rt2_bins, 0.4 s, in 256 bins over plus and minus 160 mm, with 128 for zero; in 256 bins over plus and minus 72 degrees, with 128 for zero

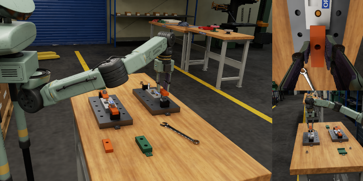R 799 129 112, 0 0 -100, 98 20 0, 28. Base. Camera 498 -1016 540, 14 93 -35, 99 -13 3

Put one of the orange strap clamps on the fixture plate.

0 127 129 121 128 127 127 252 128 128 128
